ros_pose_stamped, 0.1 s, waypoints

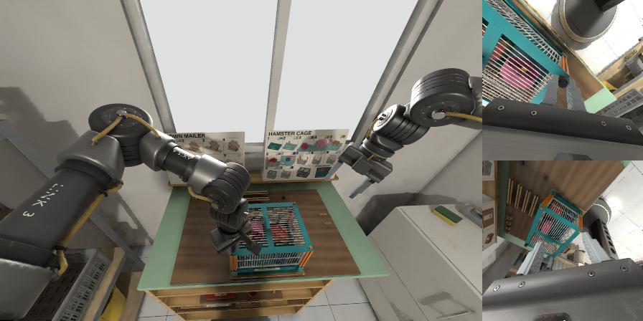R 460 -325 1248, 0 31 -95, -70 -68 -22, 70. L 369 10 1074, 0 0 -100, -50 86 0, 17. Base. Camera 136 -5 1619, 78 -4 -63, -6 -100 0
right_pose: {position: {x: 0.4603, y: -0.3248, z: 1.2477}, orientation: {x: -0.913, y: 0.376, z: 0.060, w: 0.143}}
right_gripper: {position: 0.0699}
left_pose: {position: {x: 0.3694, y: 0.0099, z: 1.0740}, orientation: {x: 0.260, y: -0.966, z: 0.000, w: 0.001}}
left_gripper: {position: 0.0169}
base: {forward: 0.0000, left: 0.0000, turn_left: 0.000}

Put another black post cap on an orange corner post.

right_pose: {position: {x: 0.4603, y: -0.3247, z: 1.2478}, orientation: {x: -0.914, y: 0.375, z: 0.059, w: 0.143}}
left_pose: {position: {x: 0.3697, y: 0.0085, z: 1.0710}, orientation: {x: 0.261, y: -0.965, z: 0.001, w: 0.000}}
left_gripper: {position: 0.0000}
